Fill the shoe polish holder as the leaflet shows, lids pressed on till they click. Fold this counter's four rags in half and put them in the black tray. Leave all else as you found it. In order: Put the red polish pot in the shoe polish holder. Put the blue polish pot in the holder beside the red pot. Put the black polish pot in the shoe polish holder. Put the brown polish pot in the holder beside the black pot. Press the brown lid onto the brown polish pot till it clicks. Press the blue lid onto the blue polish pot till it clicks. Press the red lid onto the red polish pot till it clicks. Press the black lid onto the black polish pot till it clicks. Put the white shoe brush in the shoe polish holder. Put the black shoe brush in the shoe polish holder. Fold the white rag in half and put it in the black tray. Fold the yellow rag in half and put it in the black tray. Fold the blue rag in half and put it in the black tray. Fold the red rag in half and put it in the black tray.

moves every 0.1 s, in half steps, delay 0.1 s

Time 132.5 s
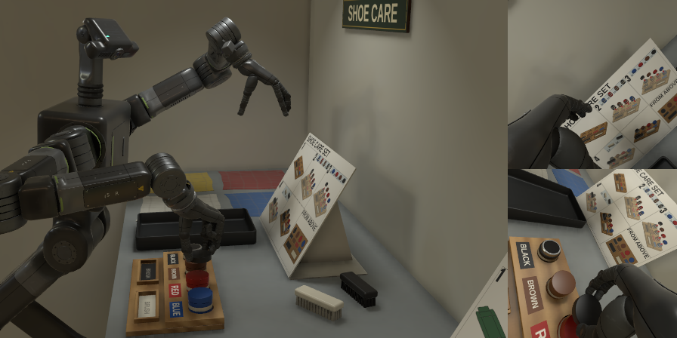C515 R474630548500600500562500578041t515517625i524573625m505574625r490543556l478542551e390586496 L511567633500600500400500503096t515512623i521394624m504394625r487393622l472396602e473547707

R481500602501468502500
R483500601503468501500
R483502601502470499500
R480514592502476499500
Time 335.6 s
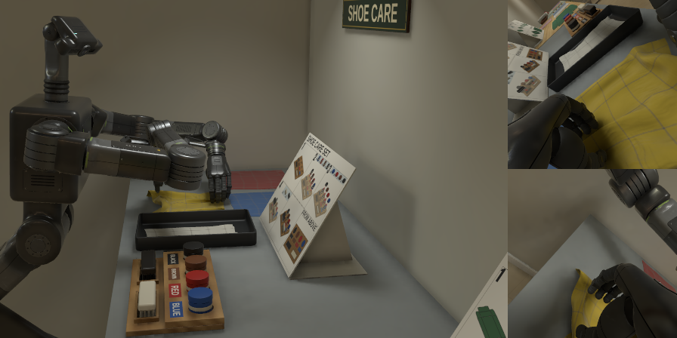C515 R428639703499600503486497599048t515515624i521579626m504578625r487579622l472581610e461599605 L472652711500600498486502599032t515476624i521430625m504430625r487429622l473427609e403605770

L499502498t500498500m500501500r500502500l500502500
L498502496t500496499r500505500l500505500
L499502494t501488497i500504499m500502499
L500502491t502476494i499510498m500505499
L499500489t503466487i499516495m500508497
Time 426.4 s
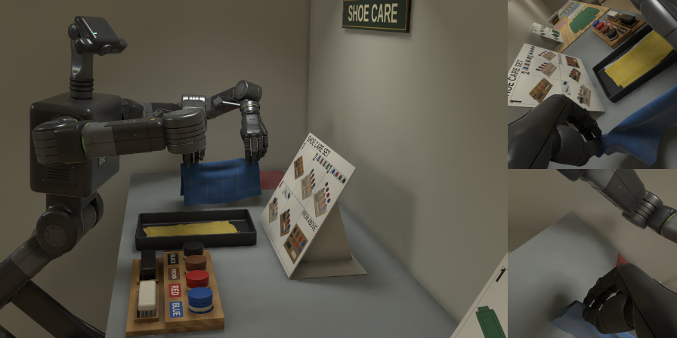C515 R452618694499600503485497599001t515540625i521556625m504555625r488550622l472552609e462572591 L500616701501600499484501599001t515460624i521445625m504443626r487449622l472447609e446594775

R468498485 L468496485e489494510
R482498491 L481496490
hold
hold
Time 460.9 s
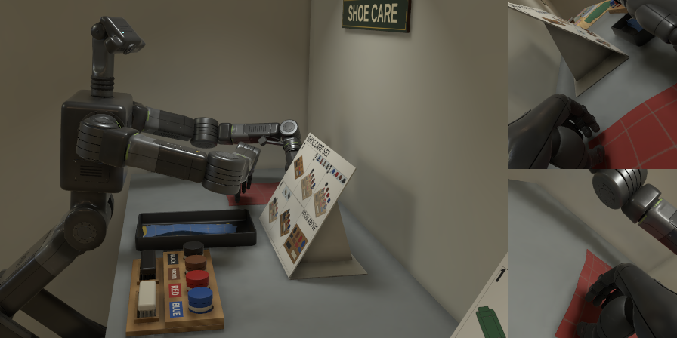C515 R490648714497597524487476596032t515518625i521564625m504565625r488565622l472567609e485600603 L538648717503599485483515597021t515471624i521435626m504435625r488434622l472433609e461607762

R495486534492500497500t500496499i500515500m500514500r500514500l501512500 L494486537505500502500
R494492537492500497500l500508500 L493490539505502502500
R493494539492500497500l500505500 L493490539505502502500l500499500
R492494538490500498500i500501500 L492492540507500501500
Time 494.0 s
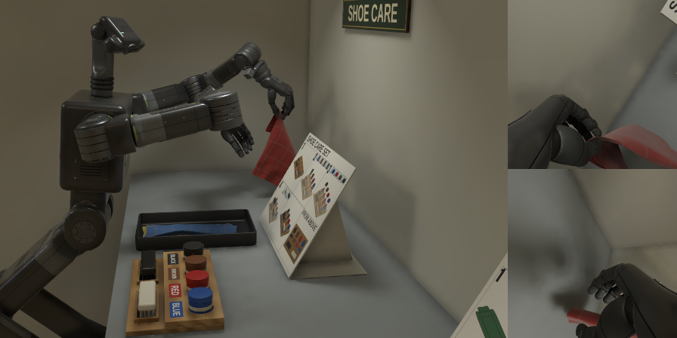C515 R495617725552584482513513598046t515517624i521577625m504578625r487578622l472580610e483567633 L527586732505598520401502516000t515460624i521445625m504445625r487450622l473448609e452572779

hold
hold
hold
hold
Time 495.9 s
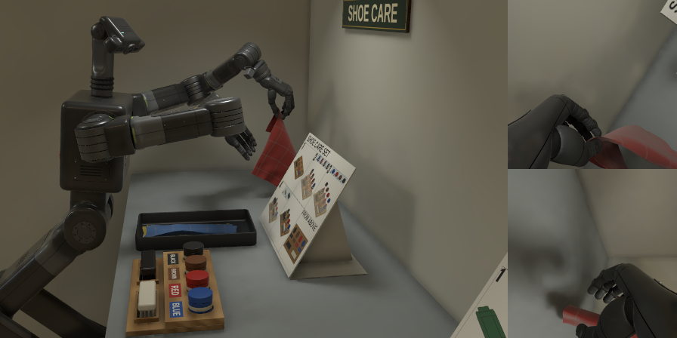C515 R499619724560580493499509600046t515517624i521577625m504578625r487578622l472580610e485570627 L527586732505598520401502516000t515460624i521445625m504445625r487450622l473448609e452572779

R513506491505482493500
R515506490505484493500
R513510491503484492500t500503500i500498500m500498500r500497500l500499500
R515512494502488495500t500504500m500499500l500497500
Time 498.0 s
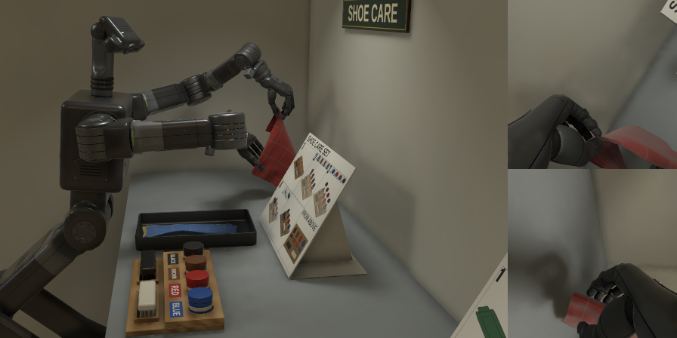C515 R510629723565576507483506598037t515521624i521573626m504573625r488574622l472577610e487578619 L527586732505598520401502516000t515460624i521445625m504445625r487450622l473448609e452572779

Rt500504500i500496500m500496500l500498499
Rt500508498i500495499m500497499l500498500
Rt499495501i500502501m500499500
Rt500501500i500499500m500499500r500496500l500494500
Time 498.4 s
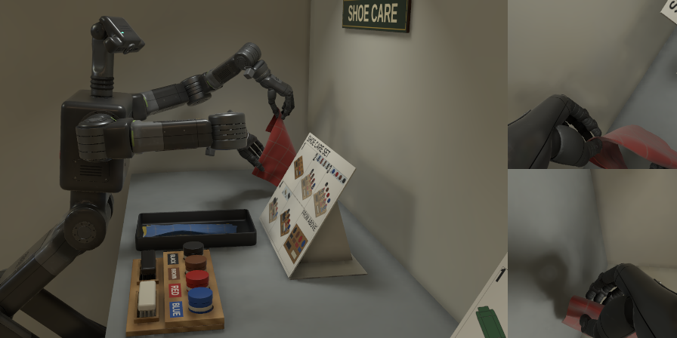C515 R510629723565576507483506598022t515531623i521566624m504569625r488569622l472572609e487578619 L527586732505598520401502516000t515460624i521445625m504445625r487450622l473448609e452572779

Rt500506499i500497500m500498500
Rt500497501i500501500m500500501r500501500l500501500
Rt500497501i500500501m500498500r500500499l501500500
Rt500499501i500499500m500499500r500497500l500497500
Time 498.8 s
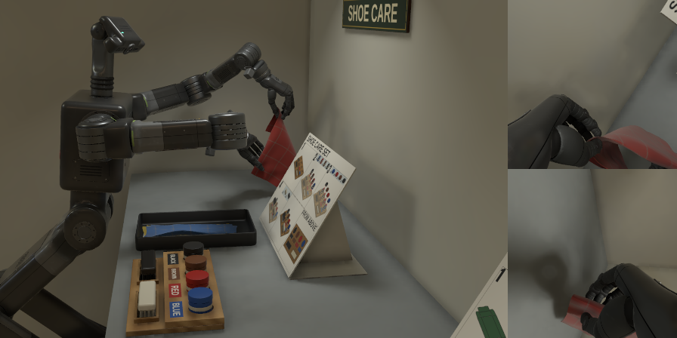C515 R510629723565576507483506598022t515530623i521566625m504568625r488567622l472569609e487578619 L527586732505598520401502516000t515460624i521445625m504445625r487450622l473448609e452572779

Rt501511497i500494499m500497499l500495500
Rt500500501i500499500m500498500r500501500l500500499
Rt500505499i500497500r500497500l500497500
Rt501515495i499491498m500495499
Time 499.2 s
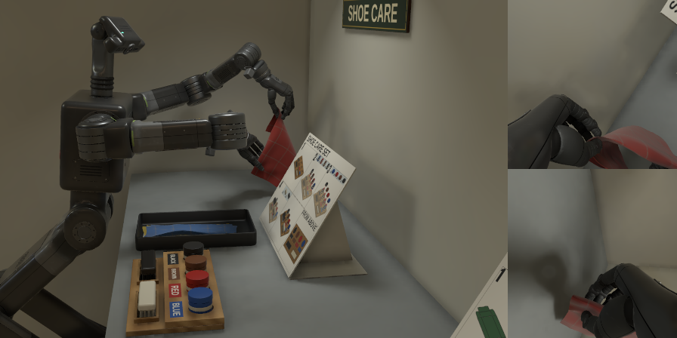C515 R510629723565576507483506598016t516533623i521563625m504565625r488565622l472566609e487578619 L527586732505598520401502516000t515460624i521445625m504445625r487450622l473448609e452572779

Rt503529487i499483494m500491497r500495500l500496500
Rt502521491i499488495r500496500l500497500
Rt502513495i500490497r500497500l500497500
Rm500498500r500498500
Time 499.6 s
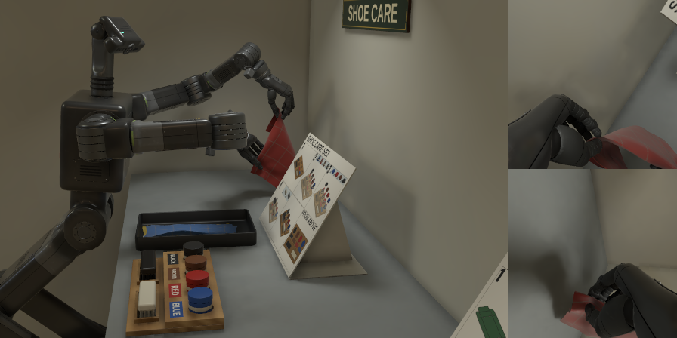C515 R510629723565576507483506598000t516546620i520559624m504558623r488559622l472561609e487578619 L527586732505598520401502516000t515460624i521445625m504445625r487450622l473448609e452572779

Rt502515492i500486495m500497499r500498500l501497500
Rt502517491i499485494m500496499r500497500l501497500
Rt503519491i499484494m500495499
Rt503521489i499482493m500495499
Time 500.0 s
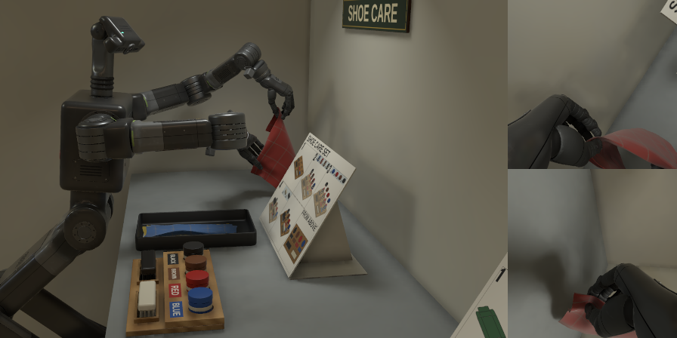C515 R510629723565576507483506598000t516546620i521559625m504556623r488556622l473558609e487578619 L527586732505598520401502516000t515460624i521445625m504445625r487450622l473448609e452572779

Rr500498500l500499500
Rt502520490m501495498r500498500l500498500
Rt502517492i497484494
Rt501515493i496485494m500496498r500498500l500498500
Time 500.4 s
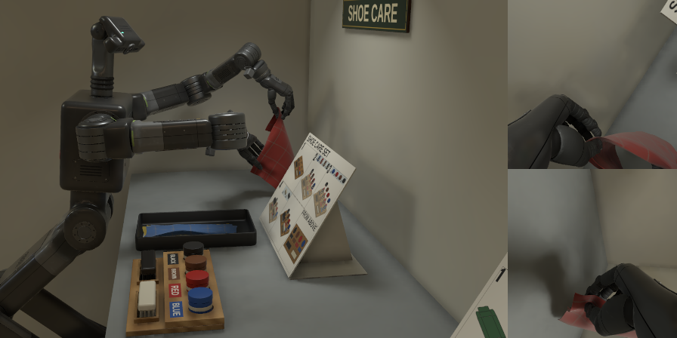C515 R510629723565576507483506598000t517548620i524558625m504556624r488554622l473556609e487578619 L527586732505598520401502516000t515460624i521445625m504445625r487450622l473448609e452572779

Rt501513494i497486495m500496499
Rt501510495i498487495
Rt501509497i499487496m500497500
Rt501508497i498488496l500499500
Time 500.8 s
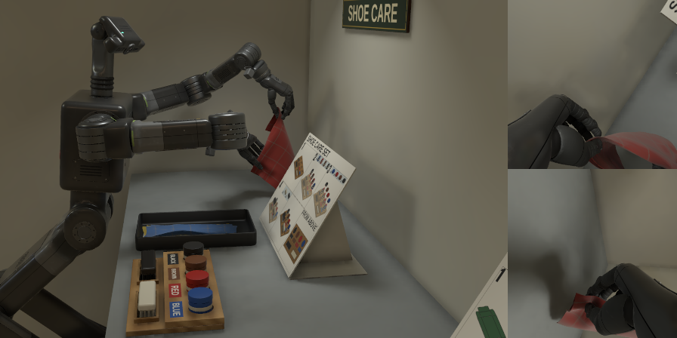C515 R510629723565576507483506598000t516547621i522558625m504556624r488552622l473555609e487578619 L527586732505598520401502516000t515460624i521445625m504445625r487450622l473448609e452572779

Rt501507497i498489496m500498499
Rt501505498i499490497r500499500l500499500
Rt501503499i499491497m501498499l500499500
hold
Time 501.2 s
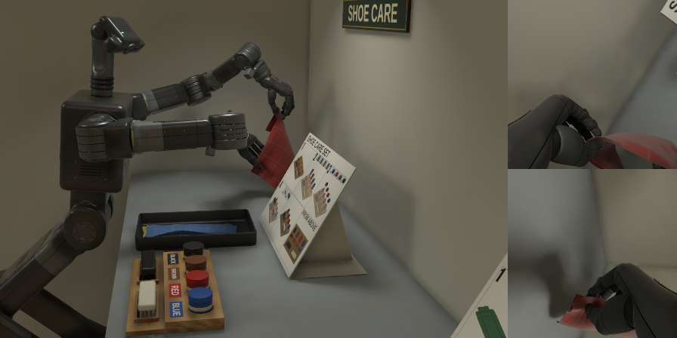C515 R510629723565576507483506598000t515546621i521558626m504555624r488552622l473554609e487578619 L527586732505598520401502516000t515460624i521445625m504445625r487450622l473448609e452572779

Rt501502500i499492498m500499500
Rt501501500i500493498
Rt501500500
Rt501500500i500495498m500499500r500499500
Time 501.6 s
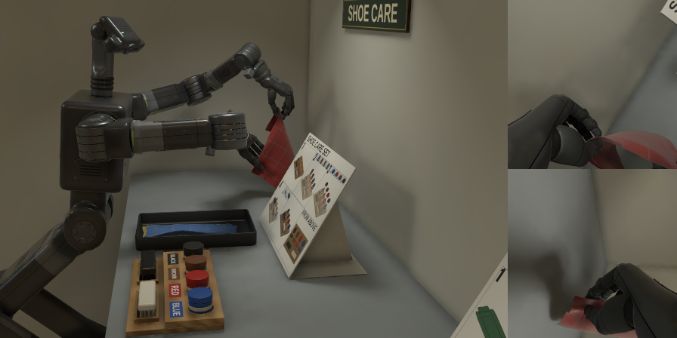C515 R510629723565576507483506598000t515545622i521557626m504556625r488551622l472553609e487578619 L527586732505598520401502516000t515460624i521445625m504445625r487450622l473448609e452572779

Rt500499501
Rt500498501i499497499m500501500
hold
Rt501499500l500499500
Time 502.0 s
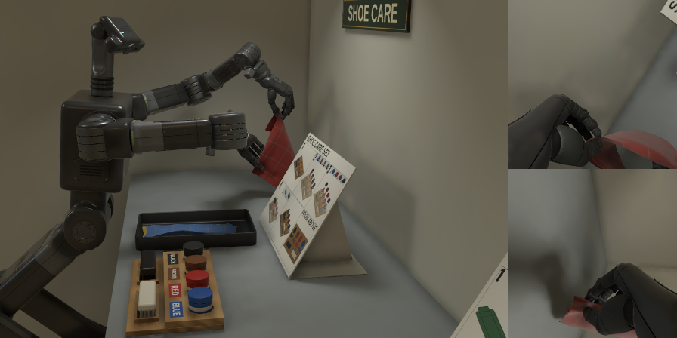C515 R510629723565576507483506598000t515541623i521555625m504556625r488551622l472553609e487578619 L527586732505598520401502516000t515460624i521445625m504445625r487450622l473448609e452572779

hold
Rt501499500
hold
Rt500501500m500499500
Rt500503499
hold
Rt501502500
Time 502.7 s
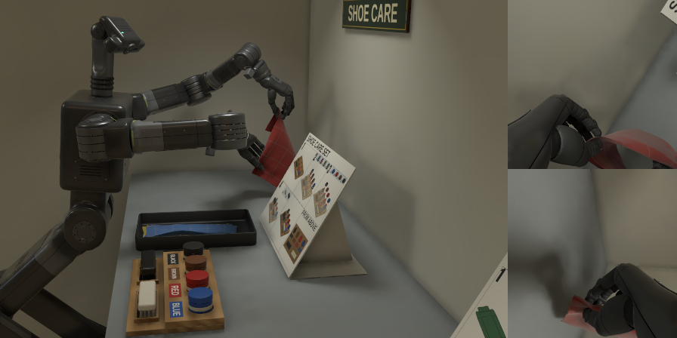C515 R510629723565576507483506598000t515540624i521555625m504556625r488550622l472552609e487578619 L527586732505598520401502516000t515460624i521445625m504445625r487450622l473448609e452572779

Rt501501500
Rt501500500i500499500
hold
Rm500501500
hold
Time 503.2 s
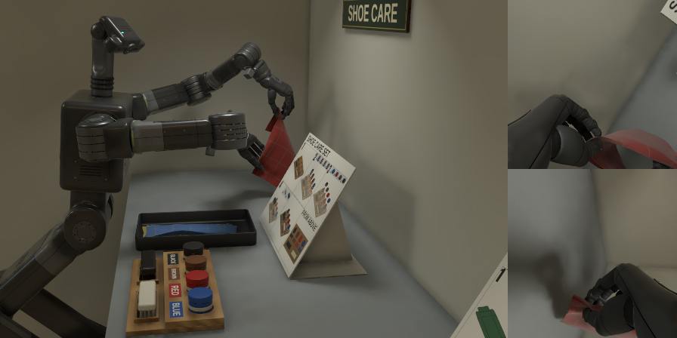C515 R510629723565576507483506598000t515540624i521555626m504555625r488550622l472552609e487578619 L527586732505598520401502516000t515460624i521445625m504445625r487450622l473448609e452572779

hold
hold
Rt500500501
hold
R496498497
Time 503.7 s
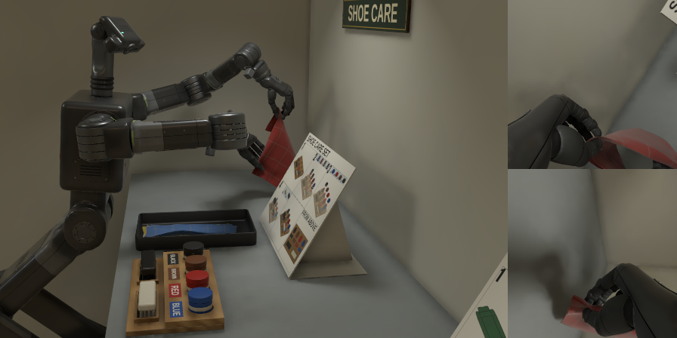C515 R510629723565576507483506598001t515539624i521554626m504556625r488550622l472552609e487578619 L527586732505598520401502516000t515460624i521445625m504445625r487450622l473448609e452572779

R494496497501498502500m500499501r500499500 L499498498500504500500
R490492494500498504500l500499500 L499500498500508500500
R486486489499498507500t500502499 L500504500500514500500
R480484488500498509500i500498500m500499500r500499500 L502506499498518501500
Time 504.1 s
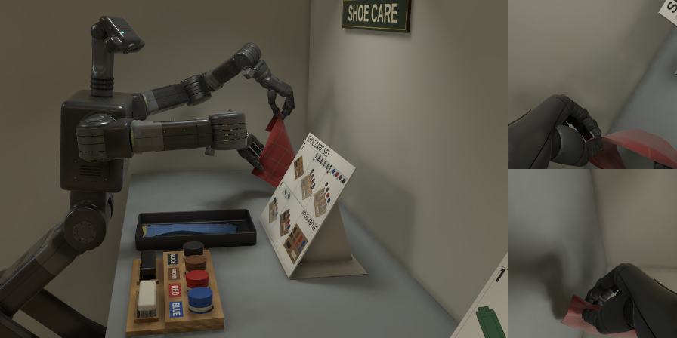C515 R509628723564576507482505598001t515539625i521554626m504556626r488550622l472552609e487578619 L527587732505598520402502518000t515460624i521445625m504445625r487450622l473448609e452572779

R477482485501496511500l500499500 L503506501498520501500
R477480485501496511500 L502506499498522501500
R477480485500496513500 L502508499497524499500
R476482488500498513500 L501510497497524499500
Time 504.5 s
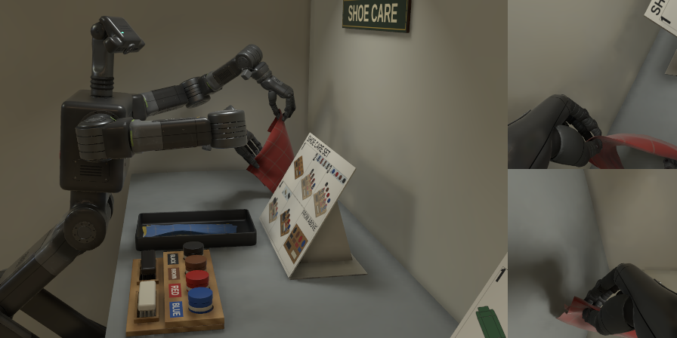C515 R506626721559580509480504598000t515539624i521554626m504555626r488549622l472551609e487576616 L528588733507598518405501531000t515460624i521445625m504445625r487450622l473448609e451574781

R477480487500498513500 L499510498498522501500
R477478487501496511500 L498510496498522501500
R478478484501496511500 L498510496498522501500
R477480485500496513500 L499510494498522501500
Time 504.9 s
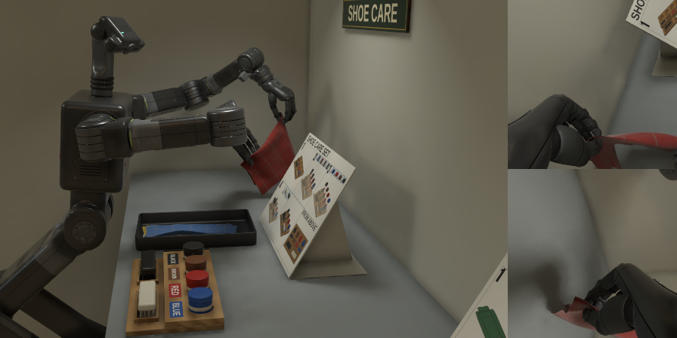C515 R501622719551585510478502597000t515539624i521554626m504555626r488549622l472550609e487574613 L529591732509598516411501545000t515460624i521445625m504445625r487450622l473448609e450577782

R479480486498498514500 L497510495498522501500
R479480486498498514500 L497510495496522502500
R479480486498498514500 L496510493496522505500
R477478487497496515500 L495512491496520505500
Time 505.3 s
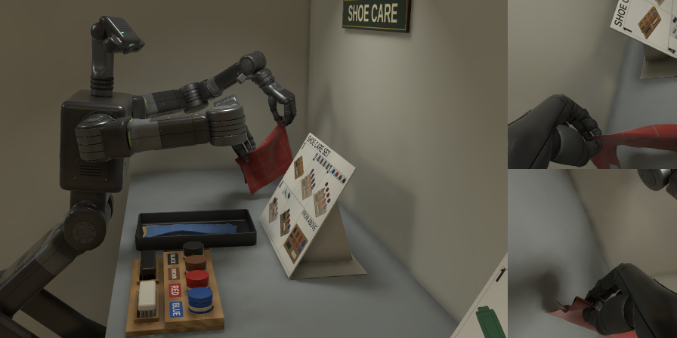C515 R497619716543589511476500597000t515539624i521554626m504555626r488549622l472550609e486572611 L529593732511599512418502558000t515460624i521445625m504445625r487450622l473448609e449580783

R477476487497496515500 L494512489496520505500
R477476487497498515500 L493510490496520505500
R477476487497498515500 L490510489496520505500
R477476487497498515500e498490496 L489510488496520505500
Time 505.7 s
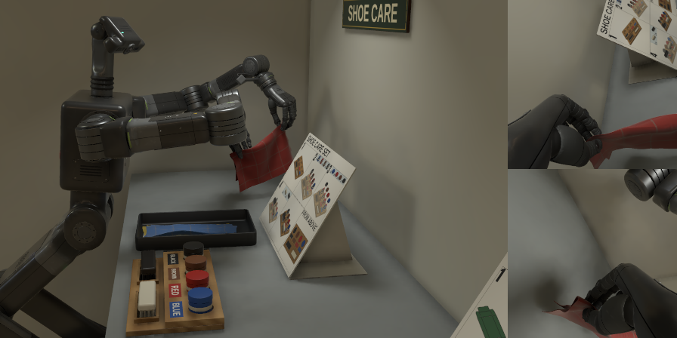C515 R492615714534594510474500596000t515539624i521554626m504555626r488549622l472550609e486571609 L528596730509599508427501569000t515460624i521445625m504445625r487450622l473448609e450582782

R477476487497498515500e498490496 L489512488496518505500
R479476486497498515500e499494498 L489510488496518505500
R479478486497496515500e499498498 L487512489497520506500e502504499
R482476487497496515500 L489512488497520506500
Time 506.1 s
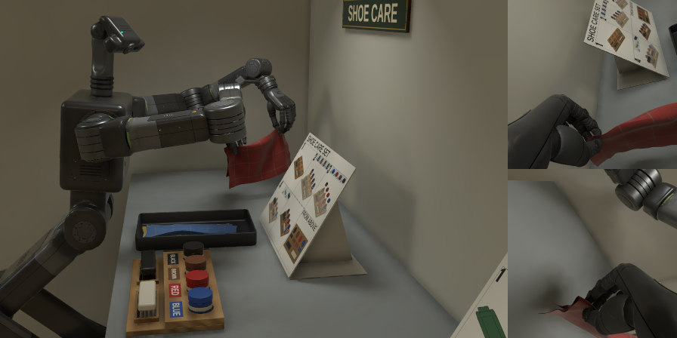C515 R488611712524597508472499596000t515539624i521554626m504555626r488549622l472550609e486570608 L526599728507600504437501577000t515460624i521445625m504445625r487450622l473448609e450584782

R483474489497498515500 L489512488496520505500
R485476488497498515500 L488514486496520505500
R486476489497498515500 L489514488496520505500
R487478489497498515500 L489512488496518505500
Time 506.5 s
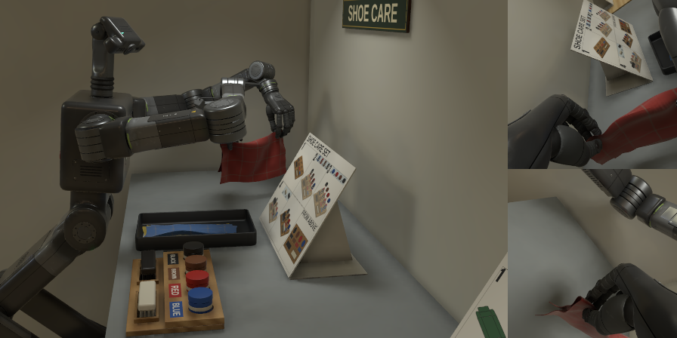C515 R484607710514599506470498596000t515539624i521554626m504555626r488549622l472550609e486569608 L524602726503600501448501585000t515460624i521445625m504445625r487450622l473448609e451585781

R490476489496498513500 L490514489495512507500
R492476488497498513500 L490516489494506510500
R492476488497498511500 L490516489494500510500
R492478488497500511500 L488514490494498510500
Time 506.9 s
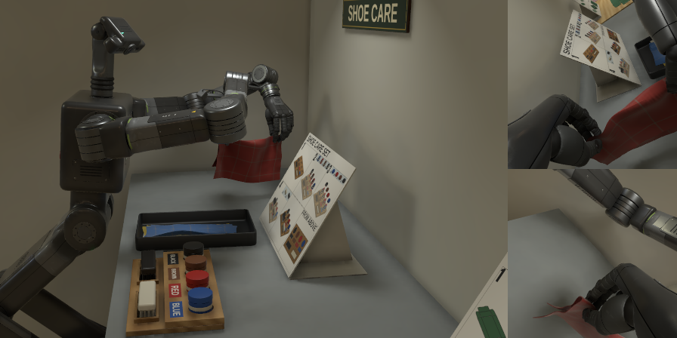C515 R482603708504600504469498595000t515539624i521554626m504555626r488549622l472550609e486569608 L522605724498600497455502590000t515460624i521445625m504445625r487450622l473448609e452588780

R494478488496500509500 L486514491495496512500
R492478488497500511500 L485514492495496512500
R492476488498500510500 L482514491495496512500
R494476489498500510500 L480512492494496510500
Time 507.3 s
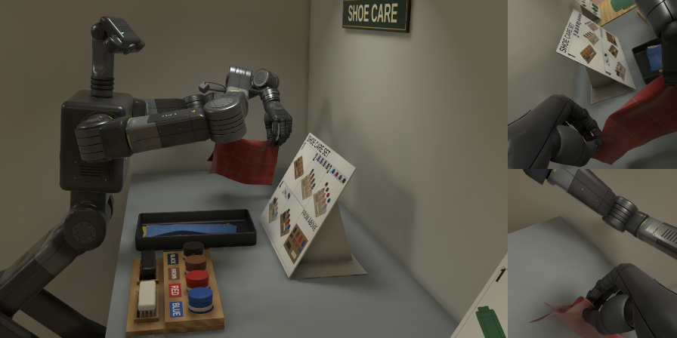C515 R481599706497600501469498595000t515539624i521554626m504555626r488549622l472550609e486568608 L520608723491599493454502589000t515460624i521445625m504445625r487450622l473448609e451590780

R496476488496500509500 L479512490494498510500
R494478489496500509500 L479512490494498510500
R494476489496500509500 L478512491495498512500
R494476489498500510500e498490501 L476512492495496512500
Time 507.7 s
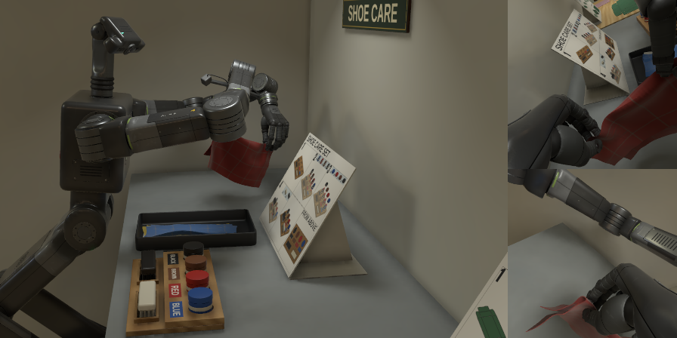C515 R480595704491600499469498595000t515539624i521554626m504555626r488549622l472550609e486568608 L516611721484598489452503588000t515460624i521445625m504445625r487450622l473448609e450592781

R496476488498498510500 L475510490495496512500
R496478488497500511500 L475510490494496510500
R496478488496500509500 L474508489494498510500
R499476489496500509500 L472508490494496510500
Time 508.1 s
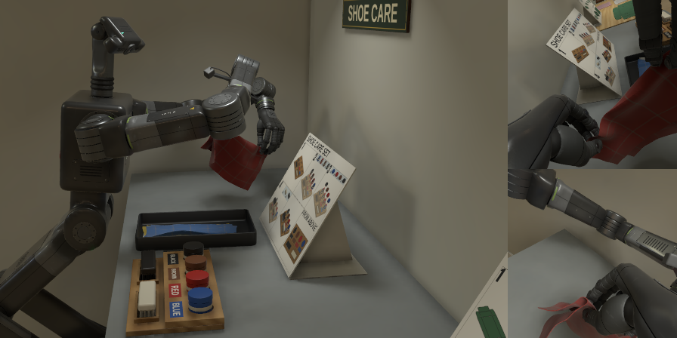C515 R479590702484599498469497595000t515539624i521554626m504555626r488549622l472550609e485566608 L511614720477596484450502586000t515460624i521445625m504445625r487450622l473448609e448595783

R499476489497500508500 L471506488494496510500
R500478491497500508500 L474506489494496510500
R498484492498500505500 L481504490496498509500
R499490494498500505500 L489502492
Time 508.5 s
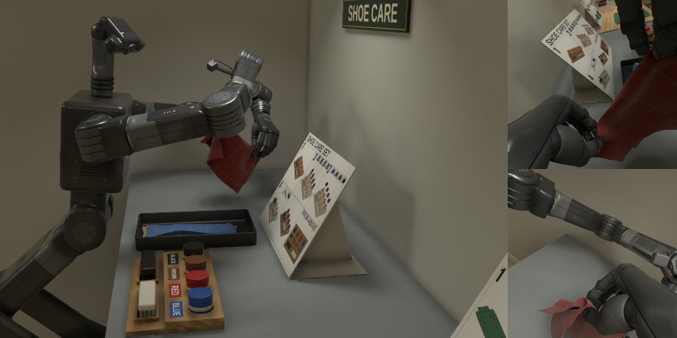C515 R479586701478597495469498595000t515539624i521554626m504555626r488549622l472550609e485565609 L506615718471594480447502585000t515460624i521445625m504445625r487450622l473448609e446597785

L493500495
hold
hold
hold
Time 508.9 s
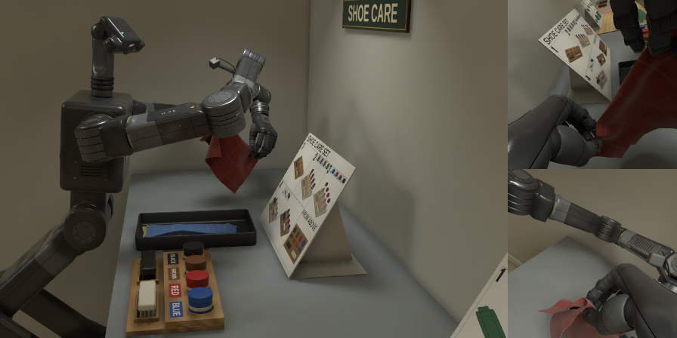C515 R479585700476597495469498595000t515539624i521554626m504555626r488549622l472550609e485565609 L504616717469593479447502585000t515460624i521445625m504445625r487450622l473448609e445597785

hold
hold
hold
hold
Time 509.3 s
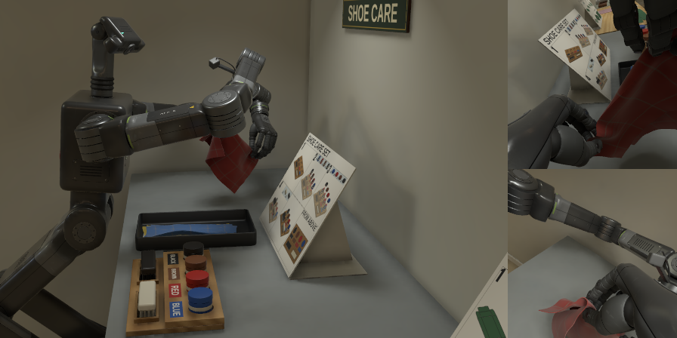C515 R479585700476597495469498595000t515539624i521554626m504555626r488549622l472550609e485565610 L504616717469593479447502585000t515460624i521445625m504445625r487450622l473448609e445597785

hold
hold
hold
hold
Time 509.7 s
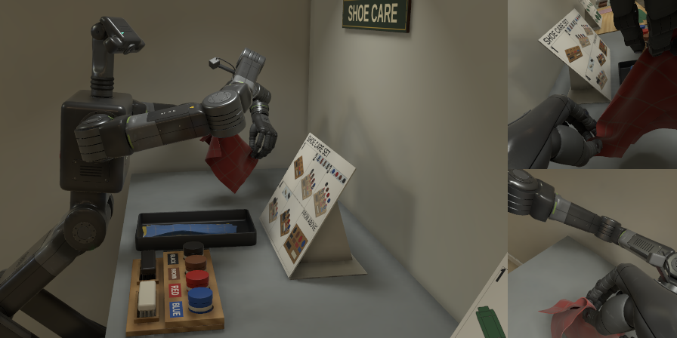C515 R479585700476597495469498595000t515539624i521554626m504555626r488549622l472550609e485565610 L504616717469593479447502585000t515460624i521445625m504445625r487450622l473448609e445597785

hold
hold
hold
hold
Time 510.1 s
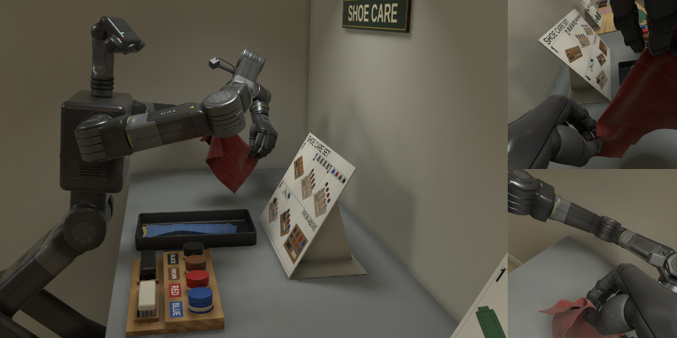C515 R479585700476597495469498595000t515539624i521554626m504555626r488549622l472550609e485565610 L504616717469593479447502585000t515460624i521445625m504445625r487450622l473448609e445597785

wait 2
Lt500501500m500499500r500499500
Lt500503500i500498500m500497500r500495500l499495500
Lt500506500i500495500m500495500r500492500l500492500
Lt500506500i500494500m500494500r500492499l500490500
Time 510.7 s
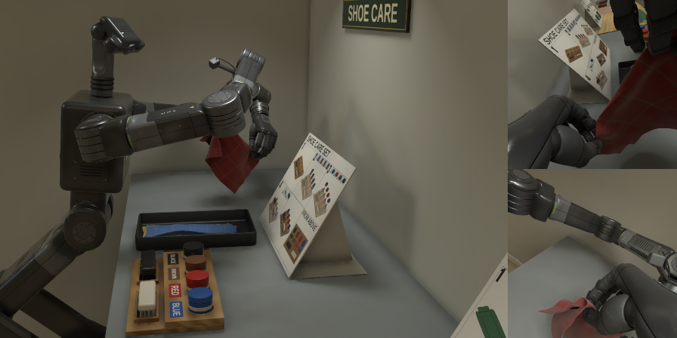C515 R479585700476597495469498595000t515539624i521554626m504555626r488549622l472550609e485565610 L504616717469593479447502585004t515462624i521444625m504443625r487447622l472445609e445597785

Lr500493500
Ll500496500
Lt500505500i500495500m500496500r500493500l500494500
Lr500495500
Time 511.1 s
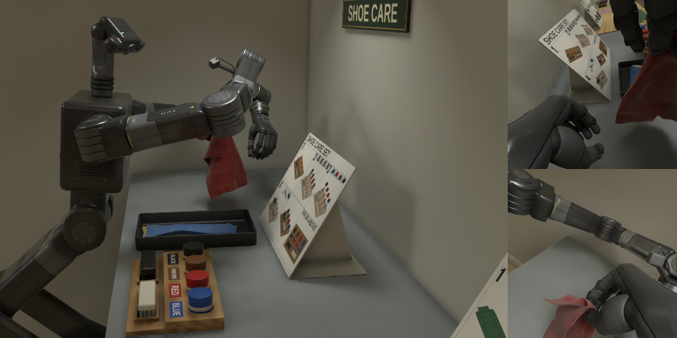C515 R479585700476597495469498595000t515539624i521554626m504555626r488549622l472550609e485565610 L504616717469593479447502585014t515467624i521439625m504438625r487439622l472437609e445597785

hold
Lm500499501
L499496498t500505500i500496500m500495500r500496500l500496500
L500496500m500496500
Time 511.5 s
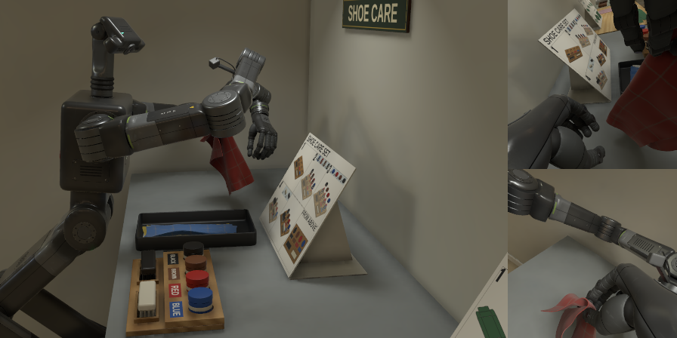C515 R479585700476597495469498595000t515539624i521554626m504555626r488549622l472550609e485565610 L504616717469593479447502585022t515471624i521434625m504435625r487434621l472432609e445597785

L502494499t500505500i500495500m500495500r500495500l500495500
L503492501t500505500i500495500m500495500r500495500l500495500
L505490502t500505500i500495500m500495500r500495500l500495500
L506488503t500507500i500494500m500494500r500493500l500494500
